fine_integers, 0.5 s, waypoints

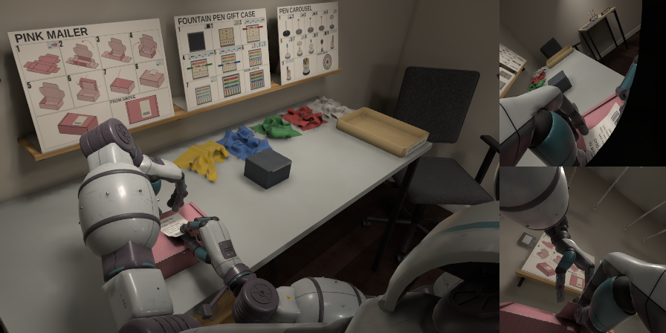R 690 49 98, 91 -4 -41, 38 -27 88, 0, tips 21 49 152, 25 65 155, 9 56 78. L 782 44 117, 1 -5 -100, 9 99 -5, 25, tips 21 -35 153, 30 -81 155, 6 -81 154. Base. Camera 109 525 763, 55 -65 -52, -72 -69 10
68961,4904,9806,17525,12976,10987,0,2144,4945,15236,2499,6485,15476,860,5624,7819,78236,4366,11664,1440,31273,-837,2520,2148,-3511,15291,2999,-8071,15454,589,-8070,15433,0,0,0

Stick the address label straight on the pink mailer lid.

68997,4907,9847,17523,12972,10992,0,2418,5783,14961,2657,5668,15186,862,5567,7847,77412,4120,8535,1450,31275,-897,2543,2147,-3436,15311,2997,-8089,15459,591,-7981,15367,-2,10,1
